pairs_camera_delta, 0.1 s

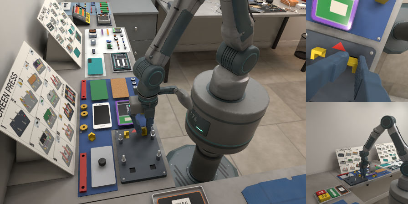R -25 100 851, -5 76 65, 98 -10 19, 17. Base. Camera 657, 6 -77 -64

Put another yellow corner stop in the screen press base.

position x=+1 y=+3 z=+3 rotation rx=-0.3 ry=-0.2 rz=+0.2 grip=-5 | base forward=+0 left=+0 turn_left=+0.0
